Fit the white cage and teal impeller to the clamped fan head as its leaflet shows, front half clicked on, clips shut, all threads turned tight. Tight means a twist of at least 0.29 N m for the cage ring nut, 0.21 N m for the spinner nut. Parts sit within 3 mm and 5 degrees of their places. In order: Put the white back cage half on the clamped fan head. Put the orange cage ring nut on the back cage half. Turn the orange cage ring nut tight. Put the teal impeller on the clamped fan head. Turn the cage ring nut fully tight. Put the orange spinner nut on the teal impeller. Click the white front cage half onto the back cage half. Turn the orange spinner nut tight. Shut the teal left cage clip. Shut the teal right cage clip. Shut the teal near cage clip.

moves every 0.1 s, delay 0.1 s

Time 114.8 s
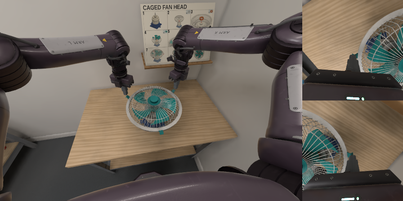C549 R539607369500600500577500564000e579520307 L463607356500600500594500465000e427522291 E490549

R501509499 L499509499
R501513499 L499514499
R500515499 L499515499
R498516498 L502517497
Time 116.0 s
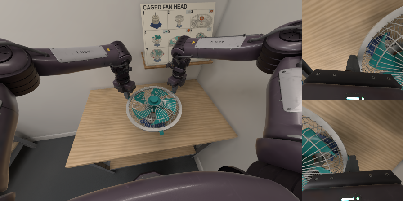C549 R539615368500600500577500564000e580523308 L464615356500600500593500464000e426526292 E490549

R514464502500500500540e497483493 L494471480500511500500
R515454496500500500540 L500468469500515499500e485476483
R514449491500500500540 L507470460500516500500e487472480
R514449489500500499540e499476485 L515476456500516500500e493473481
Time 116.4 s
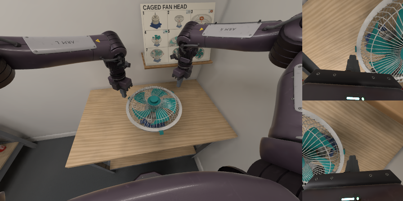C549 R545598369499600500577500564000e583514303 L463603346500600500586500449000e419515284 E490549

R513453489500500499540e494474485 L522483456500517500500e497480485
R510463492500500500540e490478487 L527490458499517500500e501488492
R507474495500500500540e489483490 L531495460499517500500e505492497
R504486497499500500534 L533498460499516500500e508494499
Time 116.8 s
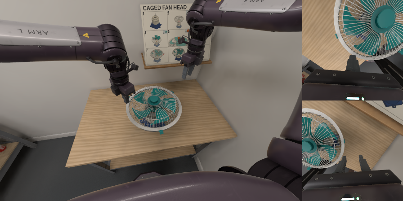C549 R550580366499600500577500564053e581504296 L473597328500600500570500429000e419508280 E490549

R501493498 L534498460500516500500
L534499461500517500500
R500499498 L535501461499517500500
L537504464499517499500
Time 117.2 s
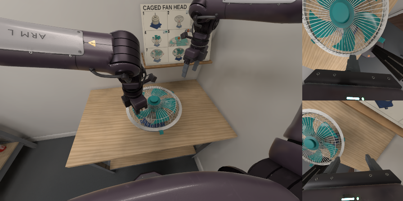C549 R551578366499600500577501564080e580503296 L489597311499600501549501413000e424506280 E490549

L539509469500516499500e528500508
L538514475500515500500e534501509
L535517481500514500500e534505510
L526517488500511499500
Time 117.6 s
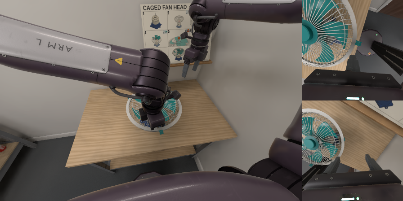C549 R551578366499600500577501564080e580503296 L506602299499600500527500404000e438506284 E490549

L515515492500508499500
L506509496500505499500
L501504498
L500501498
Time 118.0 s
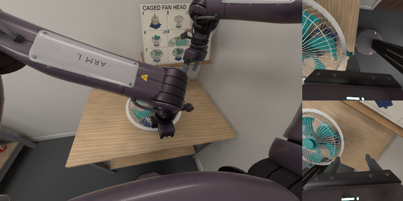C549 R551578366499600499577501564080e580503296 L512607296500600500516500401000e443509286 E490549

hold
hold
hold
hold
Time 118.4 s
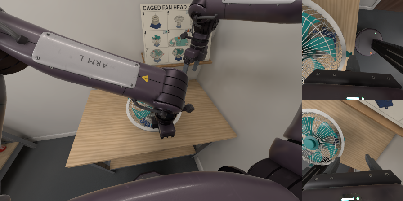C549 R551578366499600500577501564080e580503296 L512607296500600500517500401000e443509286 E490549

hold
R498499498 L498499499
R498499498 L498500500
L498500500
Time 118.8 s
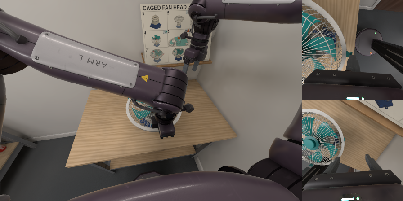C549 R551578366499600500577501564080e580503296 L512608297500600500517500401000e443509286 E490549

hold
hold
L499503499
L500508499
L500513499
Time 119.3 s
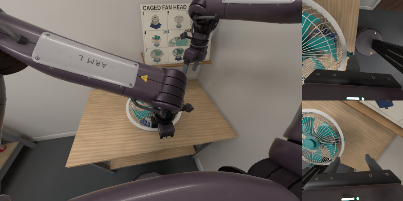C549 R551578366499600500577501564080e580503296 L512609297500600500517500401000e443510287 E490549

R499499499 L500515499
L499516502
L499513502
L498507504
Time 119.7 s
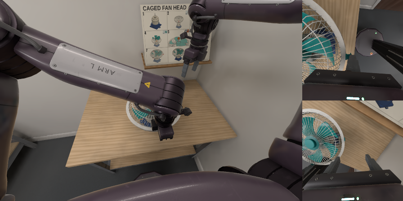C549 R551578366499600500577501564080e580503296 L512615297500600500517500401000e445513289 E490549

L497502505
L498500503
L499499500
L499495496
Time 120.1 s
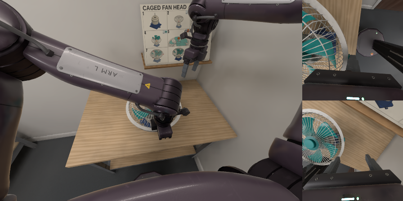C549 R551578366499600500577501564080e580503296 L512616299500600500517500401000e444514290 E490549

L499490491e500492495
L493481486
L485472484500500500540
L473468487500500500540
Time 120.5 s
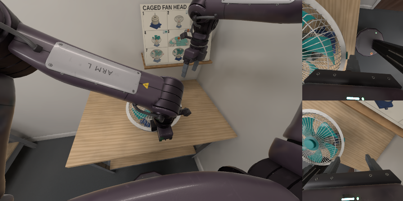C549 R551578366499600499577501564080e580503295 L510610295500600500517500401000e439509286 E490549

L463468491500500500540
L459468496500500500540
L458469498500500501540e459487474
L459470499499500501540e461489471
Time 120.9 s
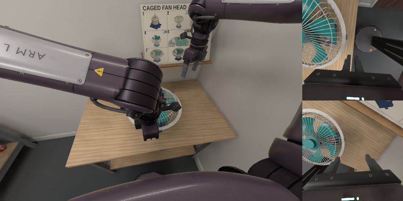C549 R551578366499600500577501564080e580503296 L494596292501600501517501401026e421503276 E490549

L459470499499500500540e462493470
L460471499500501500532e465495470
L463474499e474492468
L470480499e484490470
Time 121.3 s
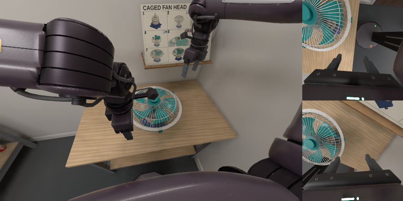C549 R551578366499600500577501564080e580503296 L477584292501600501516501401080e406499262 E490549

L479485500e491493478
L489491500
L496496500
hold
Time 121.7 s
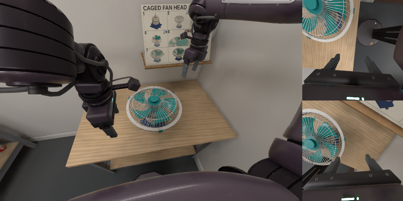C549 R551578366499600500577501564080e580503296 L469578293501600500516500401080e403498256 E490549

L499499499
hold
hold
L500500498
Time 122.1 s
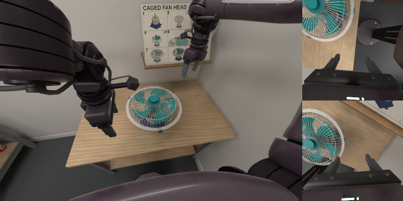C549 R551578366500600500577501564080e580503296 L469578293500600500516500401080e403498255 E490549

hold
hold
hold
hold
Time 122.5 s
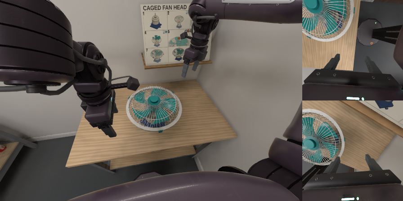C549 R551578366499600500577501564080e580503296 L469578293500600500516500401080e403498255 E490549

hold
hold
hold
hold
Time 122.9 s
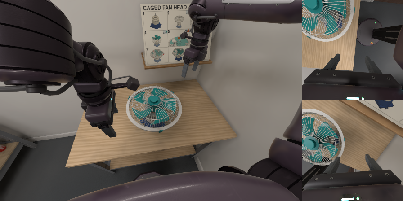C549 R551578366499600500577501564080e580503296 L469578293500600500516500401080e403498255 E490549

done
